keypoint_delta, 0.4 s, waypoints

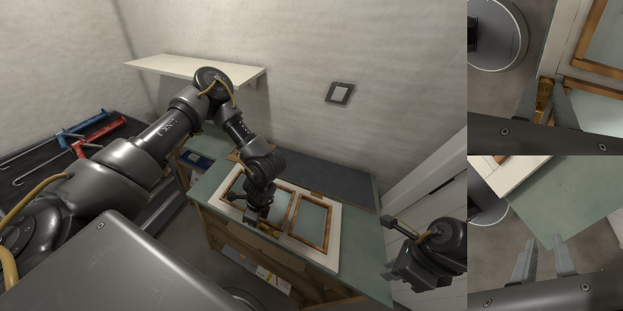R 416 511 94, 0 100 0, 79 0 62, 22. L 72 574 261, -1 100 0, 44 0 90, 20. Base. Head 29 43. Camera 623, 0 68 73, 100 0 0

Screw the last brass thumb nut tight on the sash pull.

R500500500 L501500500515500467486500534 B500500500
